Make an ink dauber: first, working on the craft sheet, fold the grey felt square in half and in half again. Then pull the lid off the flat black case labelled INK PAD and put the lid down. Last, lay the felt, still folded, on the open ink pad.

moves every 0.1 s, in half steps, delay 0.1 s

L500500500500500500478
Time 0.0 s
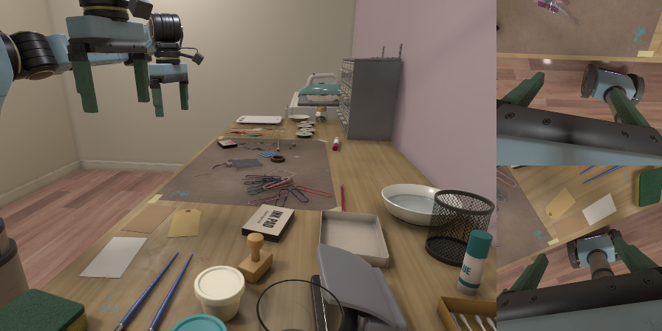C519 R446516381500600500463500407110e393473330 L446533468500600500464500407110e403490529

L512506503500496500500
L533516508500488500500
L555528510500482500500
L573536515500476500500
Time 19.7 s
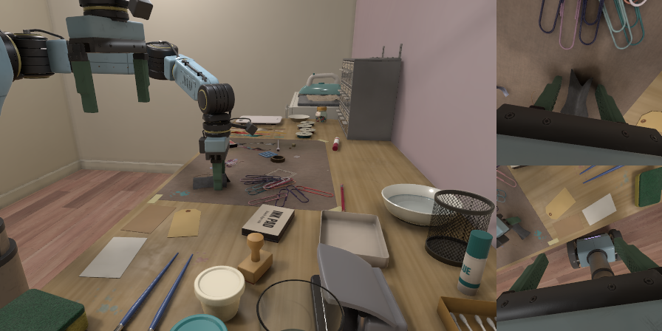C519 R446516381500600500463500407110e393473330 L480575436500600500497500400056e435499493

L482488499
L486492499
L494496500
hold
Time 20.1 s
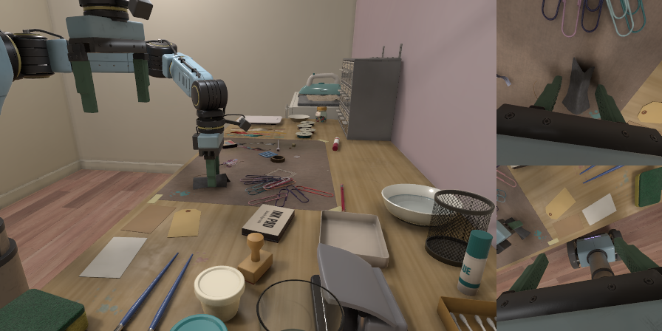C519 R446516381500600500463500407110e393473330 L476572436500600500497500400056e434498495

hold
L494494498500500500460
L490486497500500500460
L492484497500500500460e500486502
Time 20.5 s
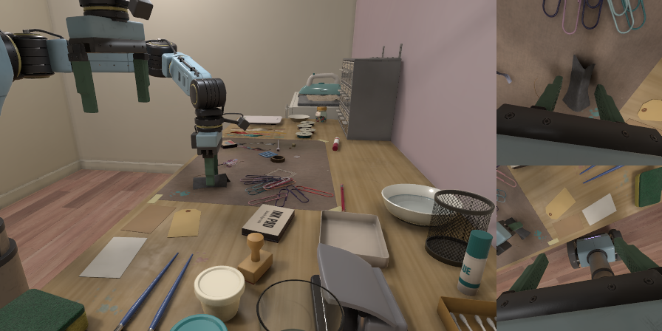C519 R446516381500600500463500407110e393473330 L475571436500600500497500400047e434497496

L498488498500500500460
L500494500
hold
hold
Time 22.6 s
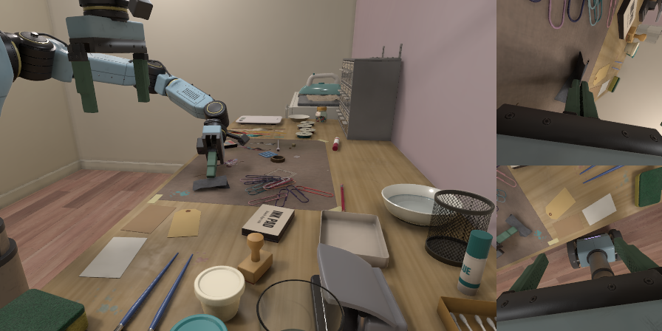C519 R446516381500600500463500407110e393473330 L475570433499557418499418443002e417511517

hold
hold
L500496500500502500522
L500492500
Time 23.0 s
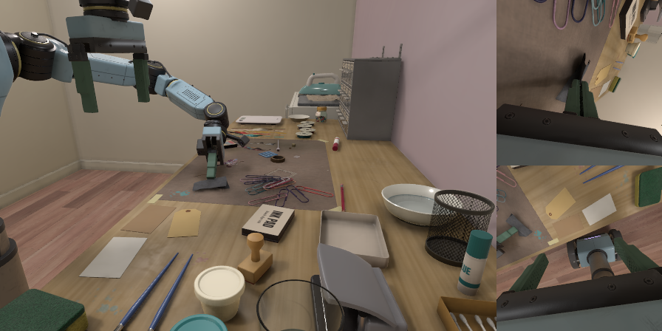C519 R446516381500600500463500407110e393473330 L474570433498557418499418443002e417511517

hold
L500498504502500500500
L499498518516498501500e498478506
L500494530530502498500e502464506
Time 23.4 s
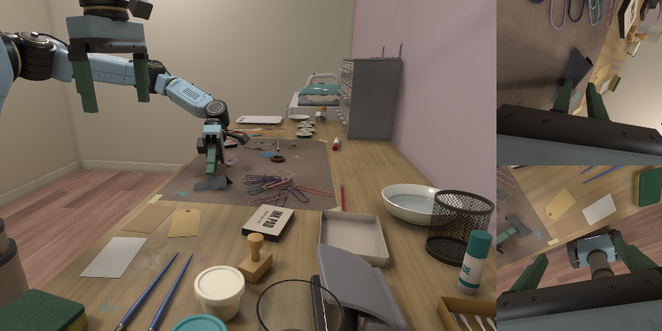C519 R446516381500600500463500407110e393473330 L474569434498559419499419441024e417511517

L498492524533520490500
L495494512531540482500
L496496506527550478500
L498494504523554478500
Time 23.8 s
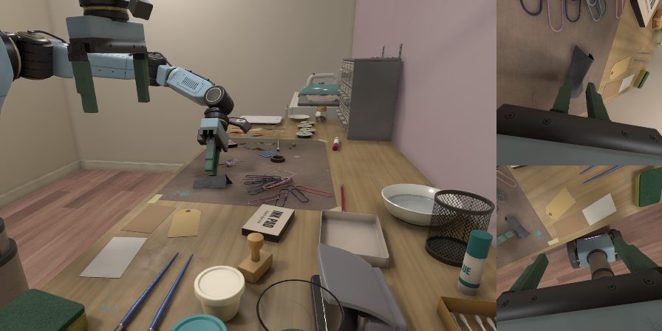C519 R446516381500600500463500407110e393473330 L474568439491577436477436426024e419505516

L496494500523554478500
L498494500523554478500
L498494500523554478500
L500492502523554478500e520484475
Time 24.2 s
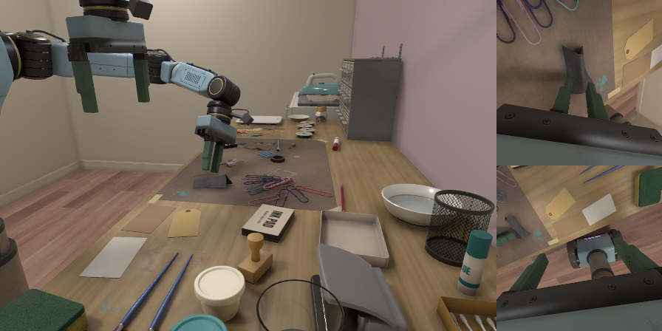C519 R446516381500600500463500407110e393473330 L473566439483588456438456435024e424504510

L500492502523554478500e518482477
L502492502522554476500e517484479
L502494502523554478500e513488481
L502492500521554479500
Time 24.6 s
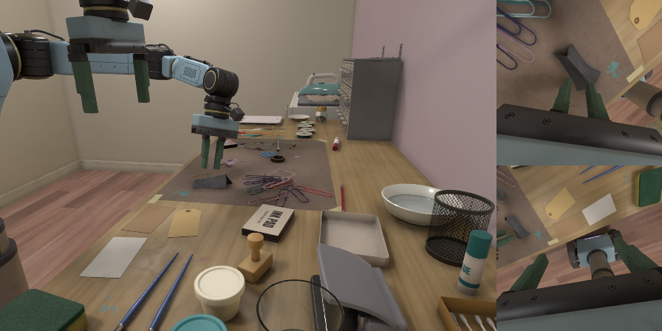C519 R446516381500600500463500407110e393473330 L474565440486597479410479461024e428500504

L504492500521552479500
L504492500521548480500
L502494500515534485500
L502496500507520491500
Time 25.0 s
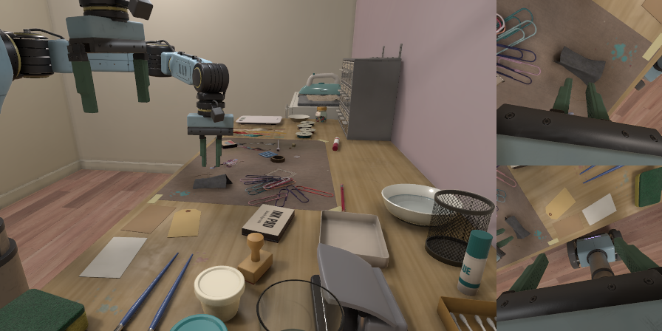C519 R446516381500600500463500407110e393472330 L474563440497600497400497496024e431498501

L500498502504510496500
hold
L500500500
hold
L500500500500500500540
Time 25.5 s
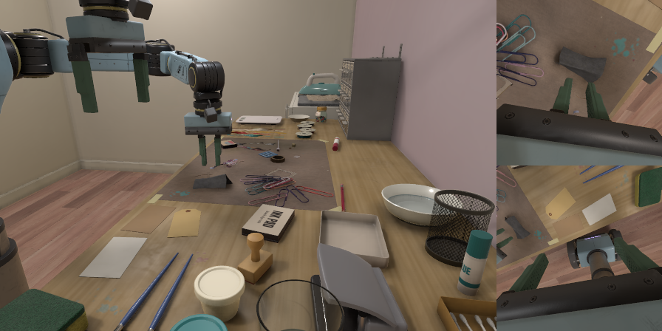C519 R446516381500600500463500407110e393472330 L475562440500600500400500503024e431498500

L500500500500500500540
L500500500500500500540
L500500500500498500530
hold
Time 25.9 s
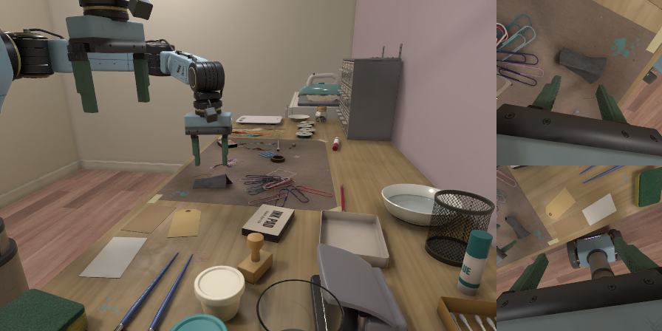C519 R446516381500600500463500407110e393472330 L475562440500600500400500503067e431498500

hold
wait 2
L500502498500488500500e502494498
L498502496500472500500
L496502494500458500500
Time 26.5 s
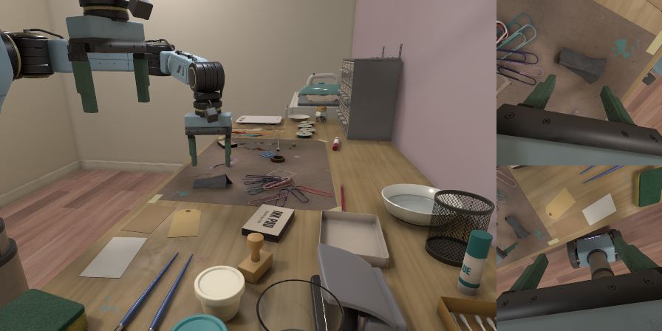C519 R446516381500600500463500407110e393473330 L474563440500600500400500498075e431497500

L494504494500448500500
L494506494500442500500
L494506494500442500500
L493504492500442500500e500498500
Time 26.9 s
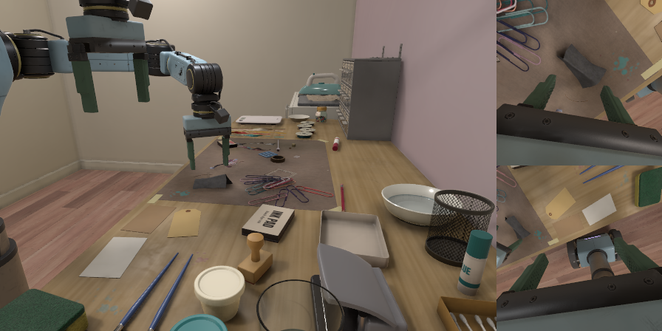C519 R446516381500600500463500407110e393473330 L473564438500600500408500462075e431498500

L493504492500440500500e500496500
L494504494500440500500e500500500
L494506494500442500500
L496508496500442500500
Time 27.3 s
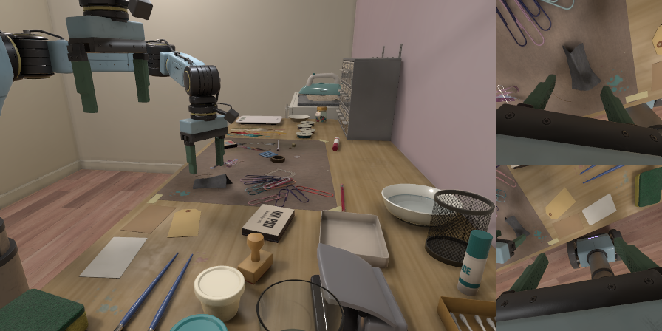C519 R446516381500600500463500407110e393473330 L472564437500600500434500425075e432498500

L496508496500444500500
L496510496500454500500
L496516494500470500500
L496526496500484500500
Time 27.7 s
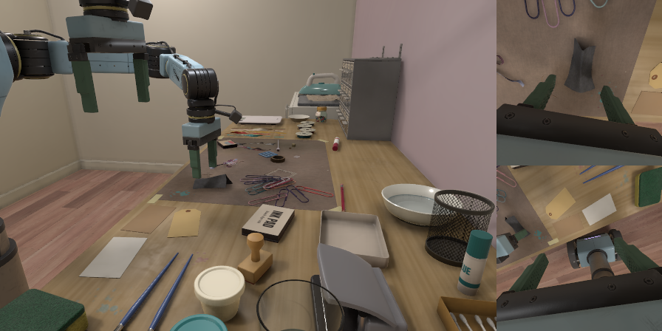C519 R446516381500600500463500407110e393473330 L471566436500600500469500405075e432499499

L498536498
L500534500
L500524500
L500512500e500498500
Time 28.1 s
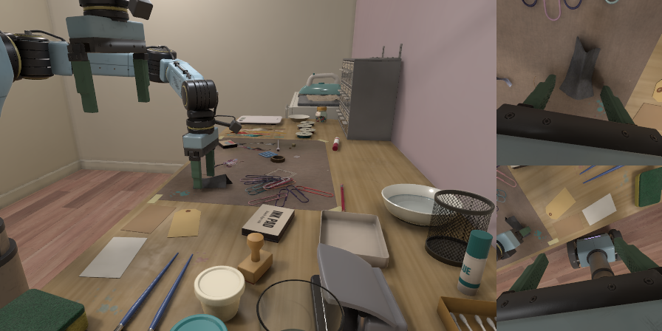C519 R446516381500600500463500407110e393473330 L470573436500600500476500403075e432502498

hold
hold
hold
L500500500500500500460
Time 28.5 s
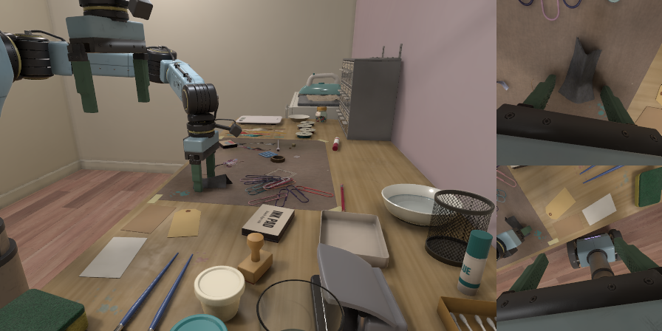C519 R446516381500600500463500407110e393473330 L470575436500600500475500403075e432502498

L500500500500500500460
L500500500500500500460
L500500500500500500490
L500500500500500500490
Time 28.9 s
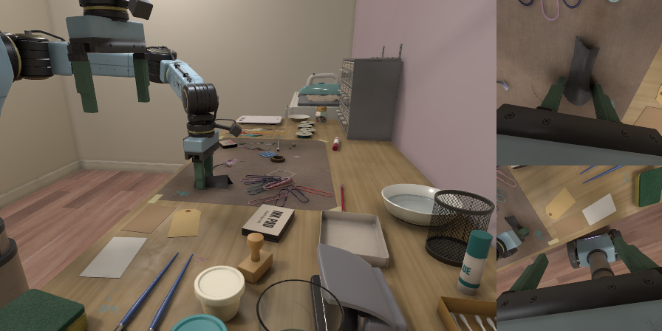C519 R446516381500600500463500407110e393473330 L470575436500600500475500403038e432502498

L500500500500500500490
L498500500500500500490
L498500500500500500490
L500500500500500500490
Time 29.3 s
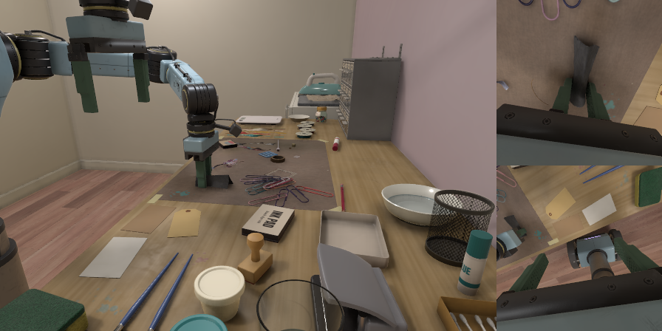C519 R446516381500600500463500407110e393473330 L470575435500600500475500403025e432502498

L502500500500500500490
L500500500500500502493
L500500500500500502494
L500500500
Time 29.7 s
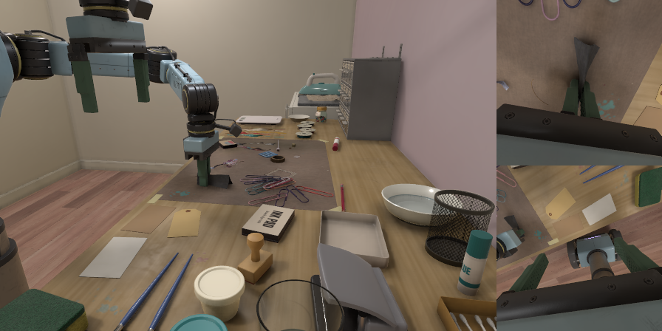C519 R446516381500600500463500407110e393473330 L470575436500600500475500403005e432502498

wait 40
L500498500
L500496500
L500496500
hold
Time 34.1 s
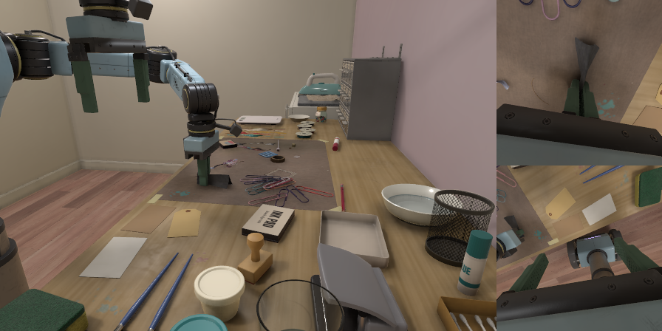C519 R446516381500600500463500407110e393473330 L470574436500600500475500403004e432502498

L500498500
hold
hold
hold
L500500500500500498540
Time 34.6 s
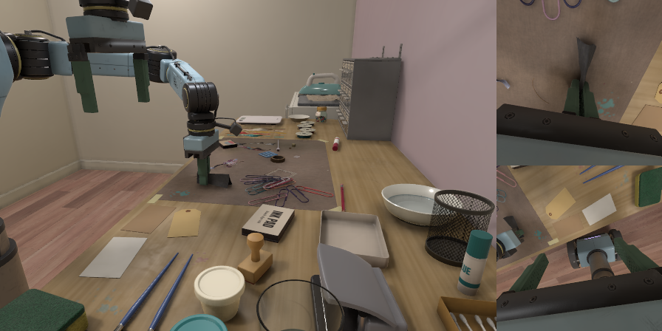C519 R446516381500600500463500407110e393473330 L470574436500600500475500403004e432502498

L500500500500500498540
L500500500500500500540
hold
hold
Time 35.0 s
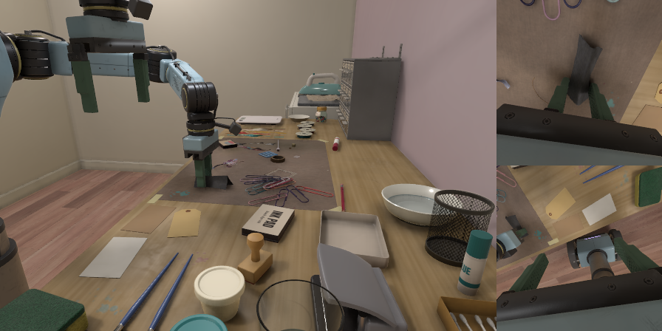C519 R446516381500600500463500407110e393473330 L470574436500600500475500403040e432502498

hold
hold
hold
L506498498
L516494497
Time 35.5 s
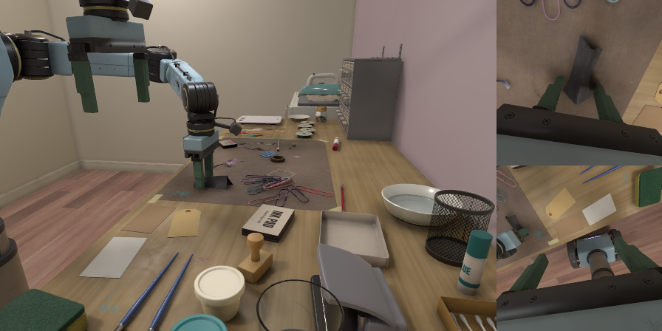C519 R446516381500600500463500407110e393473330 L470574436500600500475500403052e432502498

L522490494
L522490494
L516492497
hold
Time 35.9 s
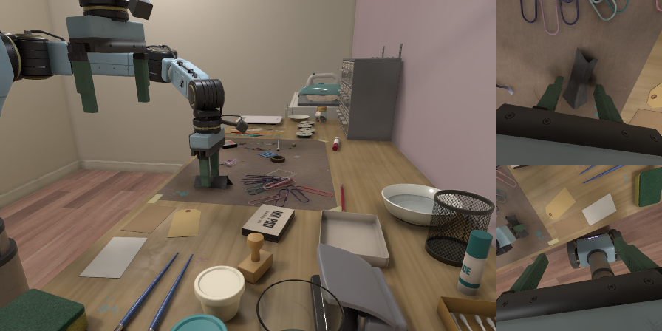C519 R446516381500600500463500407110e393473330 L475572434500600500475500403052e433501496

hold
hold
L494500502500500500460
L490498505500500500460
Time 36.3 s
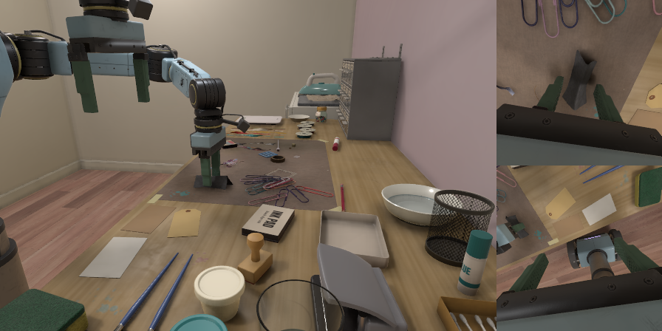C519 R446516381500600500463500407110e393473330 L475571434500600500475500403051e434501495

L494494504500500500460
L498492500500500500471
L500494498
L500498500
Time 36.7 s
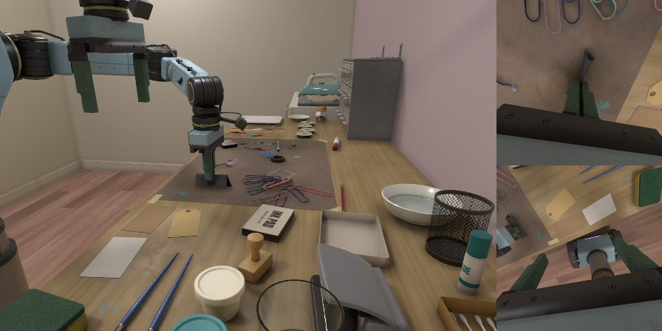C519 R446516381500600500463500407110e393473330 L474570435500600500475500403003e433501496

hold
hold
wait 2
L500500496484500505500
L498500494469500508500
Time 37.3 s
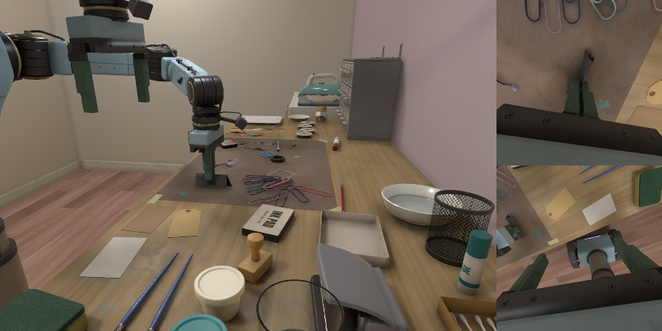C519 R446516381500600500463500407110e393473330 L474570435500600499475499403003e433501496

L498498494455500511500
L497494490445500514500
L499492488439500514500
L499492490439500512500e470524534
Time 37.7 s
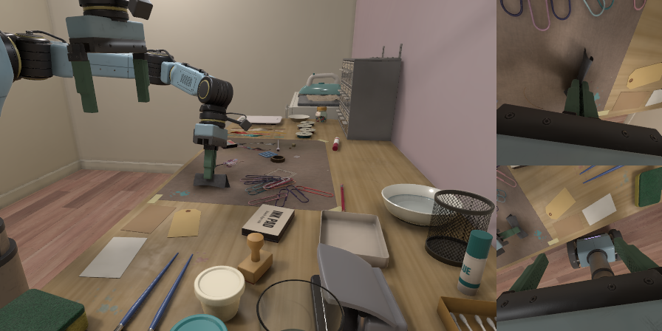C519 R446516381500600500463500407110e393473330 L473569433490593463477462410003e428504505

L499492492443498512500e478522524
L500492494451500511500
L502500504467500508500
L505508516484500503500
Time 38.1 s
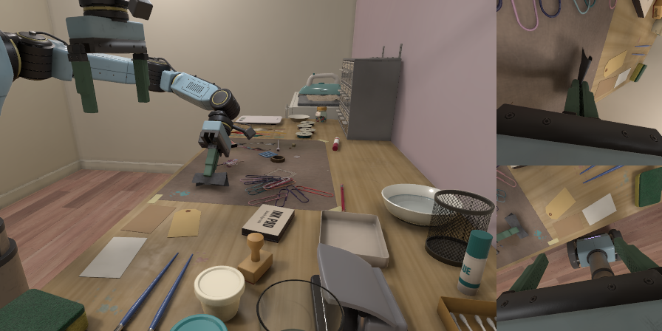C519 R446516381500600500463500407110e393473330 L473568432482570431483428432003e423510510

L504510524
L506508528
L506508528
L506506526
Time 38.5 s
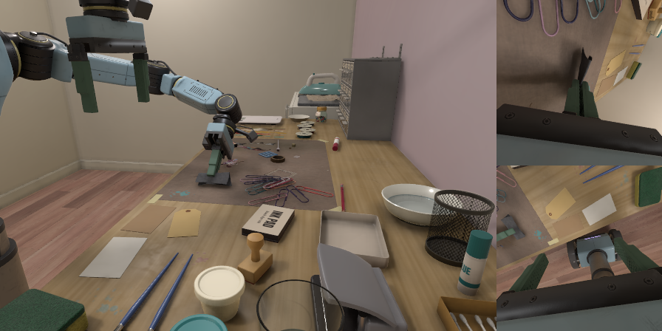C519 R446516381500600500463500407110e393473330 L475570438482567428483426435003e421512511

L503502516
hold
hold
hold
L500500500500500500521
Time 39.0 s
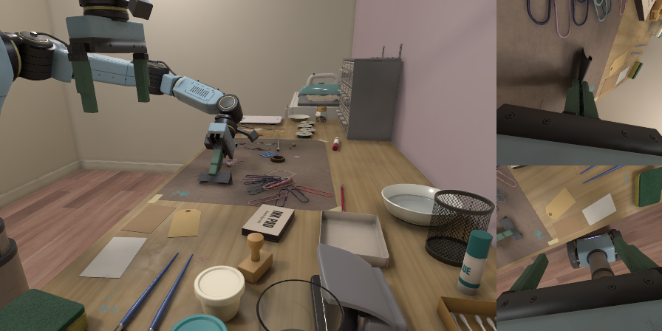C519 R446516381500600500463500407110e393473330 L475570440482567428483426435003e421512512

L500498500
hold
hold
hold
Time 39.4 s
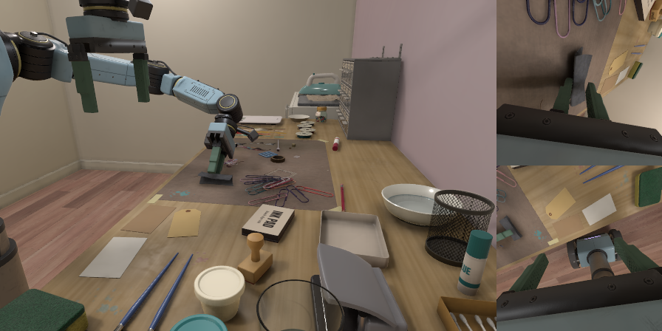C519 R446516381500600500463500407110e393473330 L475570440482567428483426435024e421512512

hold
L502494506
L505486520
L506482524502506496500
L503486514505520490500
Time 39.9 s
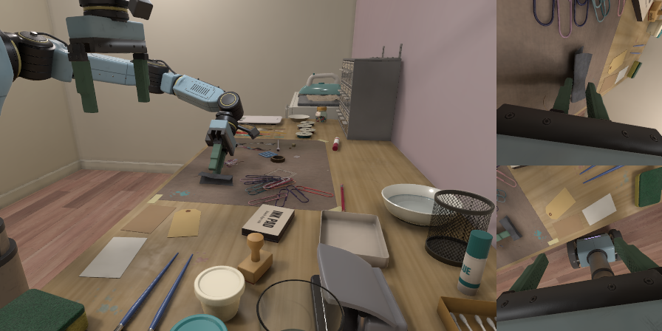C519 R446516381500600500463500407110e393473330 L476568442482567428483426435024e421511512

L500492504511532483500
L500496500515542479500
L500496500516548475500
L498496498516550475500e522484474
